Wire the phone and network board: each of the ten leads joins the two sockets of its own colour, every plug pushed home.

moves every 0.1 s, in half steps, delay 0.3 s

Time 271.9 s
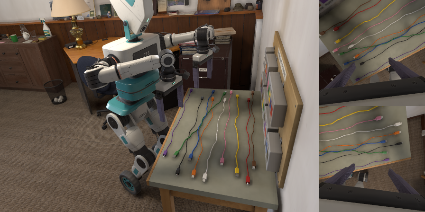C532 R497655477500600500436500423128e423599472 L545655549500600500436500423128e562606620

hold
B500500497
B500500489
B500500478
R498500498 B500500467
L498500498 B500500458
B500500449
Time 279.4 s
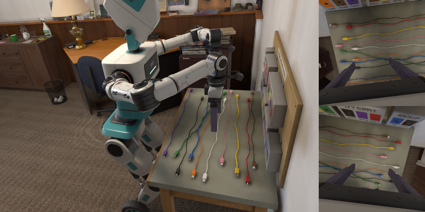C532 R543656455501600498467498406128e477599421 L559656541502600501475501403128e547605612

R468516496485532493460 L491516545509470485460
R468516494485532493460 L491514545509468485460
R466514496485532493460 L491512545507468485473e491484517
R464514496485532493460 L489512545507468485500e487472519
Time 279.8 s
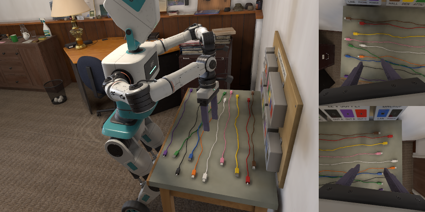C532 R537659454505599487447492416088e473599419 L557660549512599508497508400058e546602618

R462512495485532493463 L487512547509468485500e489476515
R462512495485532493500 L485512547509470485500e491478511
R460512495484532493500 L485512547509470485500e489472511
R458510497485532493500 L483510547509468485500e490476507
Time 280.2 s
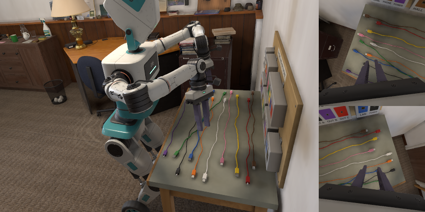C532 R529663453506596474427487433029e471598418 L555662559520596518523513404021e544599622

R458510499485532493500 L481510549509468485500e490478505
R456510499485532493500e507474514 L479510549507468485500e488474505
R454510499485532493500e505456520 L477510550507468485500e488470501
R452508499485532493500e509460521 L475508550509468485500e488470495
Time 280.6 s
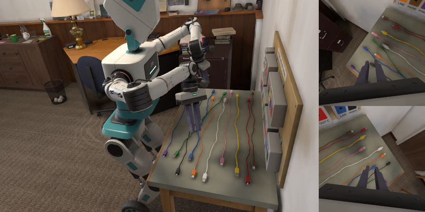C532 R520665452504592462412485454021e471597419 L552665570526592530547515413021e541594624

R450508501485532493500e515476519 L475508548509468485500e492480495
R450508503485532493500e517482519 L473508548509470485500
R448508503485532493500e518472525 L471506548509470487500
R446508504485532493500e520474527 L471506548507468485500
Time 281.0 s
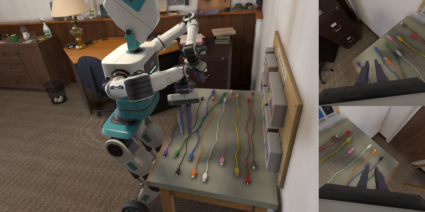C532 R510667452499587450403486479021e473590422 L546667581528587542568513428021e539588625

R446508506485532493500 L469508546507468485500e495486492
R444510508485532493500 L465512546509468485500e495478484
R446518508485532493500 L467516544509468485500e501490484
R452538507487528493500 L470538538507474487500e515518483
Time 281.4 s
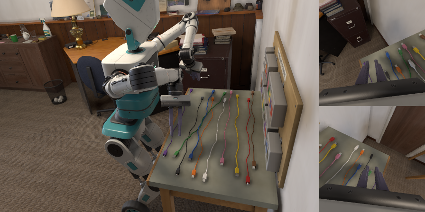C532 R498669453490581442400491504021e477585427 L540669592526581553585508447021e538587624

R462558507490522495500 L476560528505480492500e525532478
R480566505 L487566515
R494560502500504498500 L496558504e523546488
R500536500 L500534500e514536497
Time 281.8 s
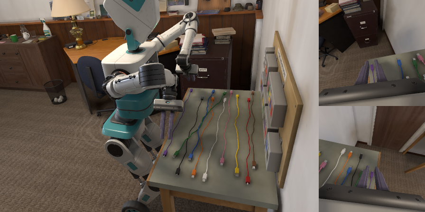C532 R487675454482575436404499527021e485586433 L533676601521575563594501467021e539586621

hold
R500500502 L500500498
hold
R500502500 L500504500
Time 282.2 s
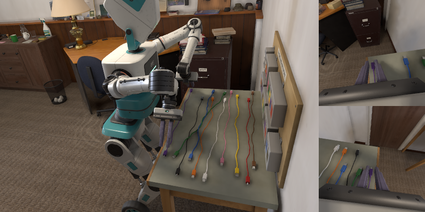C532 R485686455480574436405500530021e492594435 L532686603520574564595501469021e544594617

R500518500 L500518500
R500536502 L502534500500498500500
R500540502 L502540500
R502534500 L502534500
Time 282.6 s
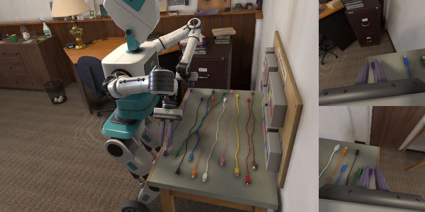C532 R485687455480575436405500530021e492595436 L532687602520574564595500469021e544596617

R500520500 L500520500
hold
hold
R500500500500500500479 L500500500498500498479
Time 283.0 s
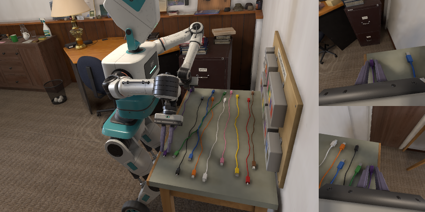C532 R485694455480574436405500530021e495600437 L532694603520574564595501470021e546600615

hold
L500500500500500500500
hold
hold
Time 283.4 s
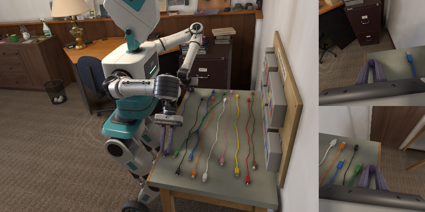C532 R485694455480574436405500530021e495601437 L532694603520574564595499470021e546601615

hold
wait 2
R502470502 L500468500
R504438504 L502436496500502500500
R516418501500492500500 L513418489500508500500
